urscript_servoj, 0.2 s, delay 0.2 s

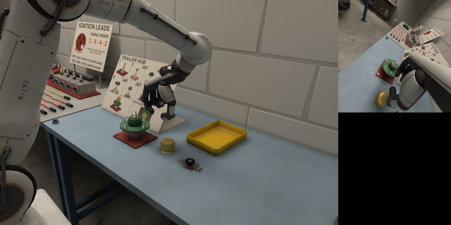R joints 0 19 95 16 84 -129, 585 137 132, 0 0 -100, 0 100 0, 23, tips 24 36 155, 24 98 157, 9 61 105, -14 57 94, -30 55 84. Torso joints 413. Camera 28 -462 492, 66 64 -39, 71 -71 2
servoj([-0.0039, 0.3386, 1.6509, 0.2725, 1.4674, -2.2562])
rq_move(213)
set_thumb([0.024, 0.036, 0.155])
set_index([0.024, 0.098, 0.157])
set_middle([0.009, 0.061, 0.105])
set_ring([-0.014, 0.057, 0.094])
set_little([-0.030, 0.055, 0.084])
set_torso([0.413])

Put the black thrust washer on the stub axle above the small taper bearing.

servoj([0.1539, 0.4145, 1.6236, 0.1902, 1.5680, -2.4735])
rq_move(212)
set_thumb([0.024, 0.035, 0.155])
